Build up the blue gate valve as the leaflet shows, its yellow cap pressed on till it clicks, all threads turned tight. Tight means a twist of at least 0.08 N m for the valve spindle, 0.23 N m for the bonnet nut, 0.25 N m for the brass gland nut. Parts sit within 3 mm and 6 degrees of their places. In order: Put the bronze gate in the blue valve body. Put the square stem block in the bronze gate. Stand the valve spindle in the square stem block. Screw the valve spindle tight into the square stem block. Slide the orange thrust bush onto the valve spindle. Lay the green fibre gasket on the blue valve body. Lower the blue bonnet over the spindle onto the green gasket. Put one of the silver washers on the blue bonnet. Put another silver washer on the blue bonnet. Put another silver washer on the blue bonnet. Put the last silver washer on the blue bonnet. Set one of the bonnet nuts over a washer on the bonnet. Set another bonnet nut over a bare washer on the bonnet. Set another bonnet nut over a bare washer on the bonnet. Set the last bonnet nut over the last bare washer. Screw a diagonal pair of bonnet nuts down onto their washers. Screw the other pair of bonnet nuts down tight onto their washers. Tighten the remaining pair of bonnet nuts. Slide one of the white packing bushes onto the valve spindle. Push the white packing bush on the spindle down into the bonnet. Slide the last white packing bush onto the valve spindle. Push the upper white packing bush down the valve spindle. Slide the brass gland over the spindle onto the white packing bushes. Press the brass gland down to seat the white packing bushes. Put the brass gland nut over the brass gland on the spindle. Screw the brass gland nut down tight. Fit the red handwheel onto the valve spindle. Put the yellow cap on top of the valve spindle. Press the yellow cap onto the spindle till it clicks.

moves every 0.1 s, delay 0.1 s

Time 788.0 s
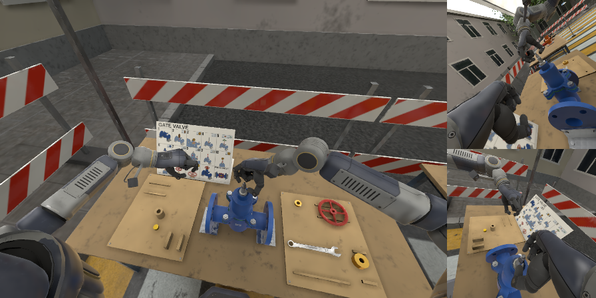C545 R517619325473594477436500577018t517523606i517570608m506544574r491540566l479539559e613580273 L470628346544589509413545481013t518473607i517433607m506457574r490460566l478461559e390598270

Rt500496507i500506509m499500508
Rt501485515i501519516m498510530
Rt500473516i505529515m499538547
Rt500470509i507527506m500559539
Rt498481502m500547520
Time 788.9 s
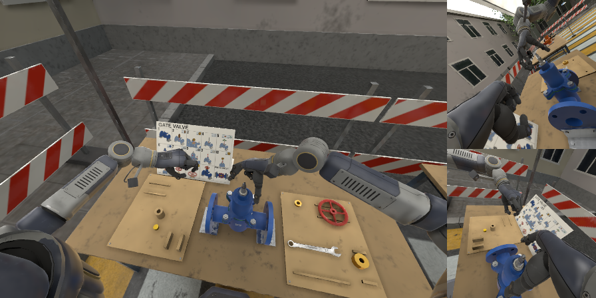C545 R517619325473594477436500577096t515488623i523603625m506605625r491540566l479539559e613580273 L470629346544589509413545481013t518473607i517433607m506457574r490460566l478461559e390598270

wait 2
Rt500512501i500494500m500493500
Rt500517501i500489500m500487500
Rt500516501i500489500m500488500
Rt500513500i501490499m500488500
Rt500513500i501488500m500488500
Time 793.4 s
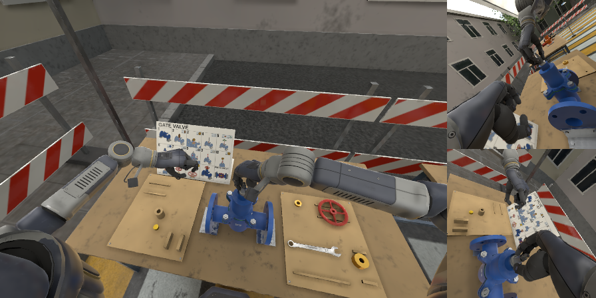C545 R518621325500600500436500577014t515532625i524561625m506561626r490540566l479539560e610570280 L470629346544589509413545481013t518473607i517433607m506457574r490460566l478461559e390598270

R500502498
R501503498
R501504499m501501500
R501505499
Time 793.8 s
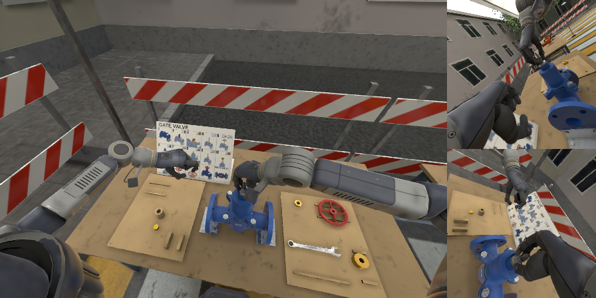C545 R518621325500600500436499577014t515532625i524561625m506560625r490540566l479539560e610571280 L470629346544589509413545481013t518473607i517433607m506457574r490460566l478461559e390598271

R501506498
R501506498m500503502
R502507498t500501499e500500500
R502508498m500504503
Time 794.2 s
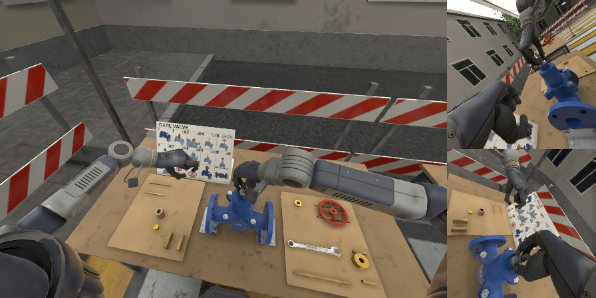C545 R518622325499600501436499577014t515531625i524561625m506559623r490540566l479539560e610571280 L470629346544589509413545481013t518473607i517433607m506457574r490460566l478461559e390598271

R502509498m500504504
R502509497m500505504
R502509497i499499500m500505503
Rt501507499i499496499m500500501r500500499l500500498
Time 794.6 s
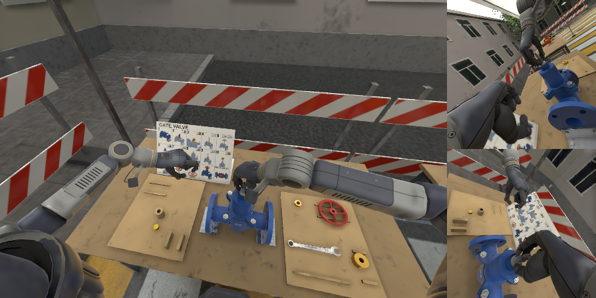C545 R518622326499600501436498576014t515532624i524561625m506560624r490540566l479539560e611571280 L470629346544589509413545481013t518473607i517433607m506457574r490460566l478461559e390598271

Rm500499500r500500497
Rl501500497
Rr500500497
Rr500500497l501500498
Rl500500498
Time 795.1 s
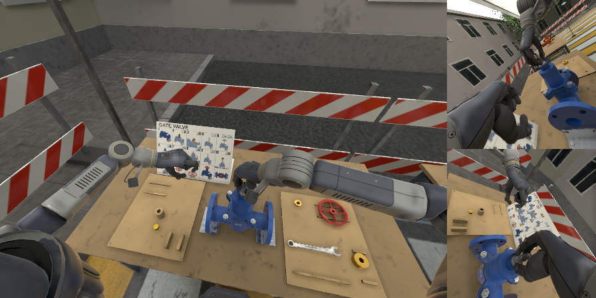C545 R518623325499600501436499577012t514533624i524560625m506560624r491540563l479539557e611571280 L470629346544589509413545481013t518473607i517433607m506457574r490460566l478461559e390598271

Rt501505498r499500497l500500498
R501508498t501504499m500501501r499501498l500501498
R501509498i500498499
Rt501506499i499497499m500500501r500501499l500501499
R501510498
R501511498r500501500
R501512498r500500501l500500501
R501513498
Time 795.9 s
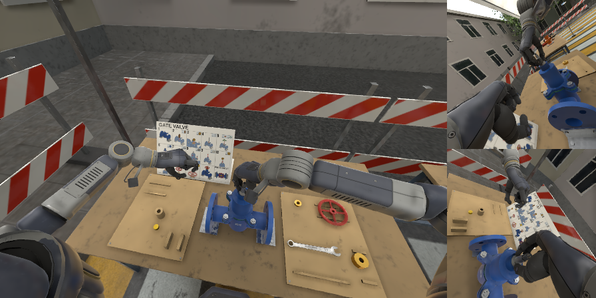C545 R518623326499600501436498577013t514532624i523560625m506559623r490541559l478540554e610571281 L470629346544589509413545481013t518473607i517433607m506457574r490460566l478461559e390598271

hold
R502513498
hold
hold
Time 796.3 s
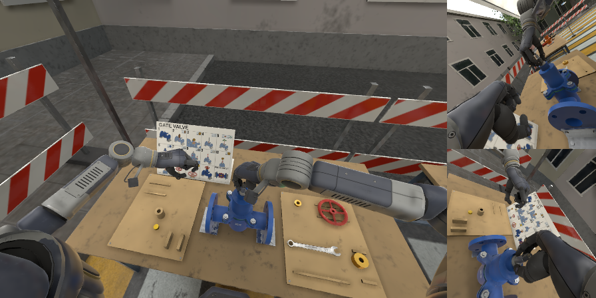C545 R518623326499600502436498576014t514530625i523560625m506559622r490541560l478540555e610572281 L470629346544589509413545481013t518473607i517433607m506457574r490460566l478461559e390598272

R502512497
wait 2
R502513497498505499500t502509498r500500501l501500501
R502513497498510499500r500500502
R502513497498511498500l501499502
